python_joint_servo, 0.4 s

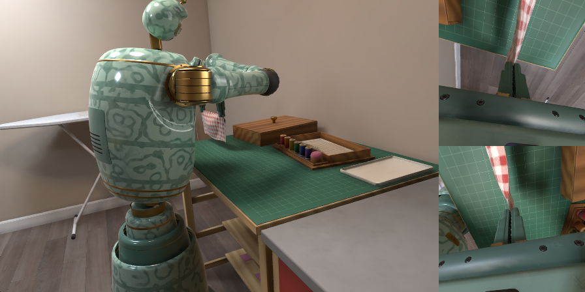R joints 97 -1 -76 99 134 -134 68, 409 69 946, 4 -1 -100, 98 -18 5, 2. L joints 81 59 -54 121 142 -140 10, 448 281 944, 2 -1 -100, -98 20 -3, 2. Torso joints 228. Base. Camera -353 -995 1164, 55 79 -26, 81 -59 -8
right.servo_j([1.701, -0.013, -1.327, 1.723, 2.333, -2.337, 1.183])
right.gripper.move(0.002)
left.servo_j([1.420, 1.033, -0.951, 2.110, 2.472, -2.439, 0.179])
left.gripper.move(0.002)
torso.move(0.228)
base.move(0.000, 0.000, 0.000)

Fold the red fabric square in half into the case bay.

right.servo_j([1.760, -0.009, -1.300, 1.690, 2.396, -2.377, 1.150])
right.gripper.move(0.001)
left.servo_j([1.581, 1.044, -1.058, 2.084, 2.520, -2.404, 0.196])
left.gripper.move(0.000)
